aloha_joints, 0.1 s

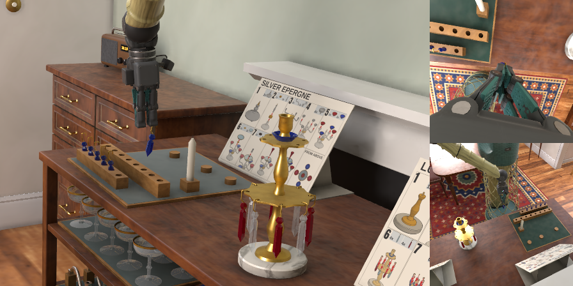R joints 121 42 39 127 84 52 85, 595 -190 246, 10 0 -99, -11 -99 -1, 2. Torso joints 847. Base. Camera -111 -1728 657, 49 83 -26, 87 -49 7
[2.104, 0.728, 0.674, 2.217, 1.473, 0.910, 1.485, 0.01, 0.847, 0.000, 0.000, 0.000]

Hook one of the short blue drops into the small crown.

[2.162, 0.828, 0.628, 2.203, 1.527, 0.944, 1.381, 0.00, 0.846, 0.000, 0.000, 0.000]
